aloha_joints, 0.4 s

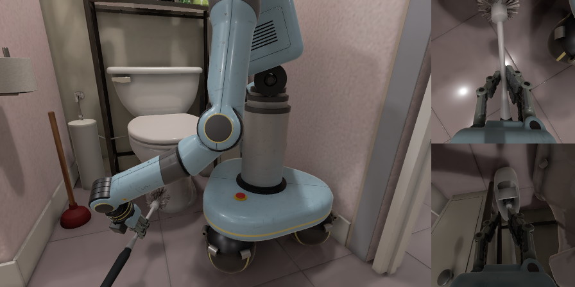R joints -9 30 95 4 -60 83, 301 -498 251, 14 -36 -92, 93 36 0, 20. L joints 16 19 67 51 -74 66, 376 285 205, -4 -49 -87, -100 9 0, 8. Torso joints 97. Camera 56 823 700, 15 -93 -33, -99 -16 0
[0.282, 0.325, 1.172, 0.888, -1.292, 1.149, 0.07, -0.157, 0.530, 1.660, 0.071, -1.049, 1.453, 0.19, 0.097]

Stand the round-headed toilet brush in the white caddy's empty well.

[0.275, 0.314, 1.110, 0.881, -1.292, 1.129, 0.00, -0.168, 0.513, 1.623, 0.069, -1.053, 1.426, 0.19, 0.137]
